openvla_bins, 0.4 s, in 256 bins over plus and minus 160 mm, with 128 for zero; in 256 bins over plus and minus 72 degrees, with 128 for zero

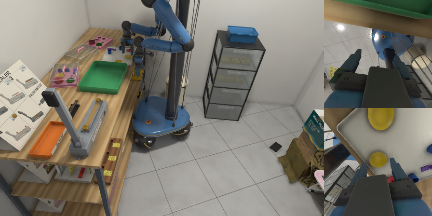R -285 -460 1818, -6 76 65, -94 -27 23, 69. L -166 -272 1605, -6 76 65, 10 -64 76, 94. Base. Camera 890, 6 -76 -65

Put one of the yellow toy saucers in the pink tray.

127 142 140 128 128 127 186 128 128 128 128 128 128 255 128 128 128
